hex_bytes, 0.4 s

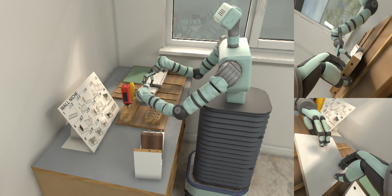R -8 860 1571, -7 96 -25, -98 -11 -16, 20, tips 12 23 105, 20 56 106, 5 56 105. L -21 848 1463, -9 78 62, -20 59 -78, 27, tips 13 -18 104, 20 -57 105, 5 -56 105. Base. Camera 912, -1 52 85, 100 2 0

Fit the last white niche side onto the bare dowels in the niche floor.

7E57BD63F800800800B7C80581D8007FF7E47FD8008008007D46AC77C86E80A7F5DA0800800800800800800800800800800800800
